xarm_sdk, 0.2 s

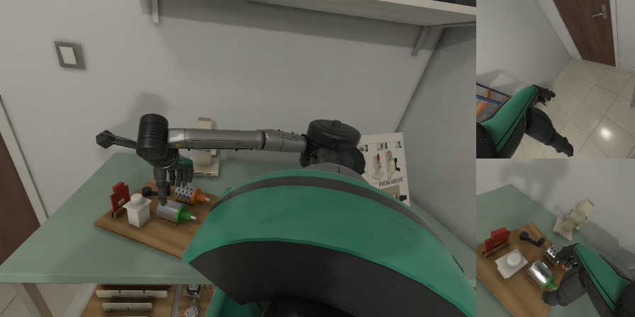R 352 -481 128, 1 0 -100, 24 -97 0, 65, tips 15 7 125, 21 87 125, 4 87 125, -12 87 122, -28 89 109. L 434 205 494, 0 0 -100, -100 0 0, 96, tips 15 12 123, 21 -106 124, 4 -106 125, -13 -107 122, -28 -104 102. Base. Head -73 26. Camera 78 -88 478, 22 -86 -46, -95 -30 11
right.set_servo_cartesian([352.1, -481.0, 127.9, 179.7, -0.4, 13.8])
right.set_gripper_position(577)
right.move_thumb(15.1, 6.5, 124.6)
right.move_index(21.0, 86.7, 125.2)
right.move_middle(4.0, 86.8, 125.4)
right.move_ring(-12.4, 87.5, 121.7)
right.move_little(-27.9, 88.9, 108.9)
left.set_servo_cartesian([434.0, 205.2, 494.5, 179.9, -0.1, -90.0])
left.set_gripper_position(850)
left.move_thumb(15.1, 12.0, 123.1)
left.move_index(21.1, -105.7, 124.2)
left.move_middle(4.0, -106.2, 125.3)
left.move_ring(-12.5, -106.9, 121.5)
left.move_little(-28.1, -104.4, 102.2)
base.move(0.0, 0.0, 0.0)
head.move(-72.6, 25.7)

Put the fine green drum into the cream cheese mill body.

right.set_servo_cartesian([347.1, -499.0, 112.8, 179.2, -0.4, 5.1])
right.move_thumb(14.6, 7.2, 123.8)
right.move_index(21.0, 86.8, 125.0)
right.move_middle(4.0, 87.0, 125.3)
right.move_ring(-12.5, 87.2, 121.7)
left.set_servo_cartesian([434.1, 205.4, 494.6, 179.9, -0.1, -90.0])
base.move(-0.1, 0.0, 0.0)
